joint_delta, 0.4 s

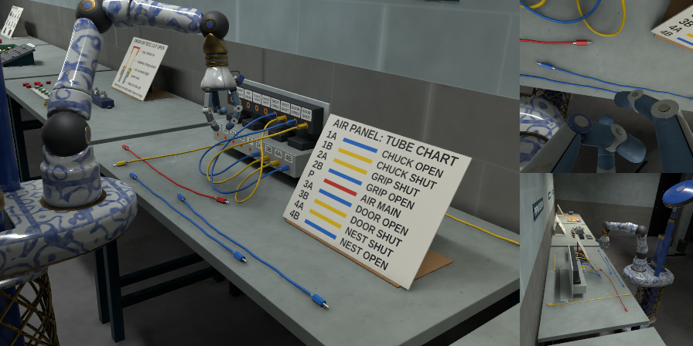R joints -56 39 -98 106 28 75 53, 417 -137 237, -6 -21 -98, -20 -96 22, 29, tips 0 29 102, 17 10 146, -17 9 146. Torso joints 522. Base. Camera -276 -1269 609, 55 76 -36, 81 -58 2

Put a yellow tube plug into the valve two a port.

R478616423576505544674499i500500500m500500500 B500500500
